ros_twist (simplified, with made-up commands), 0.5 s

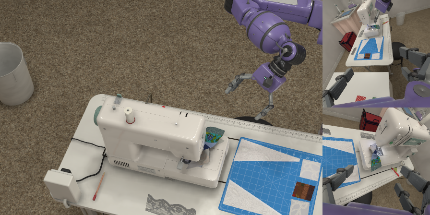R 490 -463 952, 47 -54 -70, -48 -82 32, 122. L 452 27 1012, 24 -76 -60, -97 -21 -11, 128. Camera 1544 -295 2432, -53 -24 -81, -29 95 -10

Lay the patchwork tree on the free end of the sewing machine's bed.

right_twist: {linear: {x: -0.010, y: 0.002, z: 0.008}, angular: {x: 0.03, y: -0.03, z: 0.00}}
right_gripper: {position: 0.128}
left_twist: {linear: {x: 0.000, y: 0.000, z: 0.000}, angular: {x: 0.00, y: 0.00, z: 0.00}}
left_gripper: {position: 0.128}
